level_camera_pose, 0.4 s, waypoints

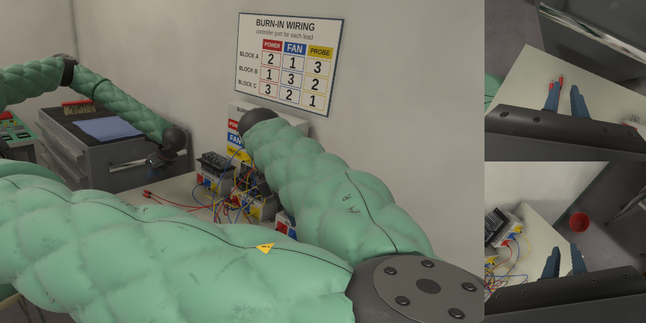R 133 387 635, 42 91 6, 13 0 -99, 20. L -307 583 1207, -46 82 34, 59 0 81, 21. Base. Camera 1476, 2 39 92, 100 -6 0
R533597409542591506513500401020 L423646552454582534559500581021 B500500500

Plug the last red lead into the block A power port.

L418662553451582530551500586021
